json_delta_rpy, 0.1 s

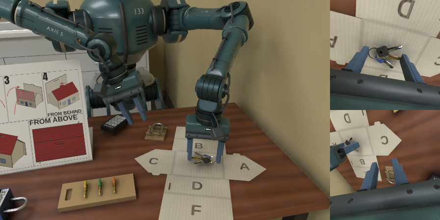R 459 -25 132, 13 33 -94, -31 -89 -35, 30. L 553 142 28, -1 -2 -100, -40 -92 3, 69. Base. Camera 1077 -114 482, -85 24 -47, 27 96 -2

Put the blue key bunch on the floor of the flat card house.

{"right": {"position": {"x": 6.0, "y": -2.5, "z": -15.3}, "rotation": {"roll": 1.8, "pitch": -0.1, "yaw": -1.9}}, "left": {"position": {"x": -1.0, "y": -0.6, "z": -6.3}, "grip": 0.54}}
